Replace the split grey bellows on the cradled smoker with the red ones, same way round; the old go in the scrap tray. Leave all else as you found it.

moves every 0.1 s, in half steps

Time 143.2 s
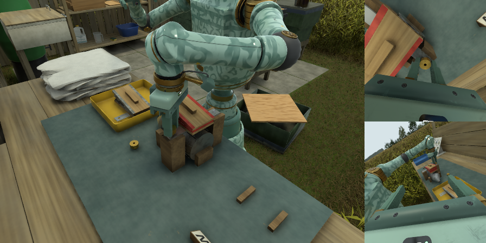C538 R463541493539522410408514464110e452581591 L496593364500600500450500413027e564549389

L501500502497618500500
L501500502498616501500
L501500502498616501500
L501500502498618501500
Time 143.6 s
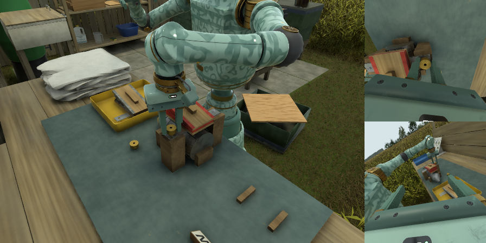C538 R463541493539522410408514464110e452581591 L496593364500600500402500481027e564546388

L501500502498618501500
L501500502498618501500
L502500503498618501500
L502500503498618501500
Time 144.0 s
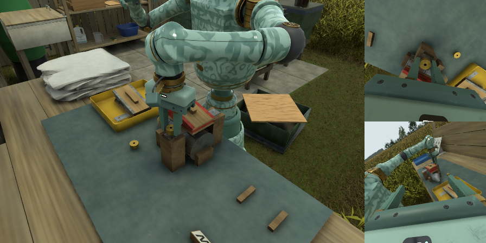C538 R463541493539522410408514464110e452581591 L496593364500600499423500564027e564544388

L502502503500618500500
L502502503500618500500
L502502503500618500500
L502502503500618500500
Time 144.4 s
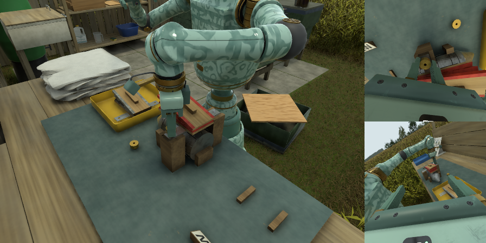C538 R463541493539522410408514464110e452581591 L496593364500600500499500600027e565542388

L501502502498618501500
L501502502498618501500
L501502502497616500500
L501502502497618500500
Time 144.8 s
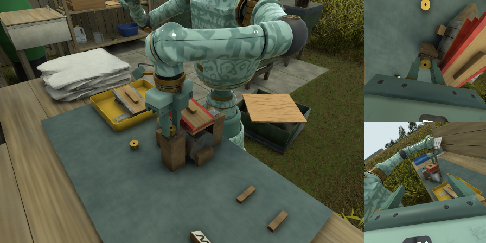C538 R463541493539522410408514464110e452581591 L496593364500600500576500565027e564540388

L501502502498618501500
L501502502498618501500
L501502502498608501500
L501502502500570500500
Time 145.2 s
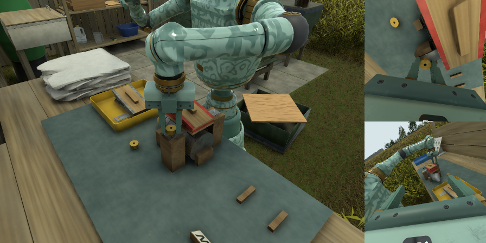C538 R463541493539522410408514464110e452581591 L496593364500600500600500490027e565538388

hold
L501502502500504500500
hold
L500500500
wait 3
